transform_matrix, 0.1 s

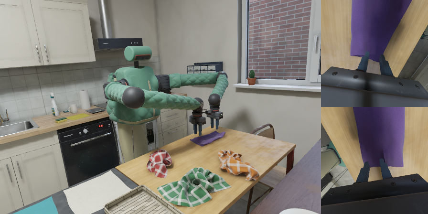R 595 108 189, -2 0 -100, 100 0 -2, 30. L 613 276 190, -2 0 -100, -100 0 2, 30. Base. Camera 1498 -898 707, -77 60 -23, 63 78 -8
right matrix: -0.001 1.000 -0.021 0.595 1.000 0.001 0.000 0.108 0.000 -0.021 -1.000 0.189; gripper: 0.030
left matrix: -0.001 -1.000 -0.022 0.613 -1.000 0.001 0.001 0.276 -0.001 0.022 -1.000 0.190; gripper: 0.030
base: 0.000 0.000 0.000

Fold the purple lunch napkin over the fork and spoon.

right matrix: 0.000 1.000 -0.006 0.577 1.000 0.000 0.003 0.109 0.003 -0.006 -1.000 0.182
left matrix: -0.001 -1.000 0.002 0.597 -1.000 0.001 0.004 0.278 -0.004 -0.002 -1.000 0.182
